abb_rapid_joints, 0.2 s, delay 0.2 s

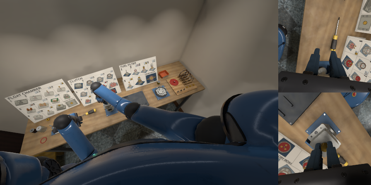R joints -43 45 46 0 -91 -25, 521 192 180, 0 0 -100, -93 37 0, 16. L joints 29 -11 132 0 -99 -104, 380 379 224, 33 17 -93, 91 21 36, 26. Torso joints 842. Base. Camera 99 -13 914, 53 -11 -84, -21 -98 0
T_ROB_R: MoveAbsJ [-42.8,44.8,46.4,0.0,-91.2,-25.4], vmax, fine, tool0;
T_ROB_R: g_MoveTo 15.9;
T_ROB_L: MoveAbsJ [28.7,-11.2,131.6,0.3,-98.8,-104.5], vmax, fine, tool0;
T_ROB_L: g_MoveTo 26.2;
Set_torso [841.9];
Set_base [0.0,0.0,0.0];

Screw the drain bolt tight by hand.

T_ROB_R: MoveAbsJ [-42.7,44.7,46.7,0.1,-91.4,24.0], vmax, fine, tool0;
T_ROB_R: g_MoveTo 0.0;
T_ROB_L: MoveAbsJ [28.7,-11.3,131.7,0.2,-98.7,-104.4], vmax, fine, tool0;
Set_base [0.1,0.0,0.0];
